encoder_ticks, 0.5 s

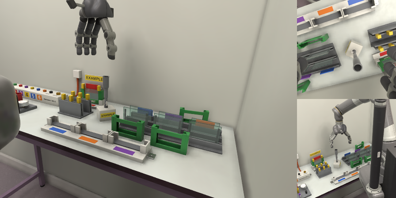R joints -11 15 18 108 -24 68 -73, 497 222 296, 0 0 -100, 7 100 0, 136, tips 0 -81 176, 30 78 178, 0 78 178, -30 78 178. Torso joints 820. Camera 98 -325 328, 76 58 -30, 62 -78 7
1924,2223,2258,3273,1772,2820,1216,136,0,-81,176,30,78,178,0,78,178,-30,78,178,820

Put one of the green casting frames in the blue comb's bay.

1922,2219,2210,3306,1803,2778,1443,102,0,-68,175,30,56,178,0,56,178,-30,56,178,820
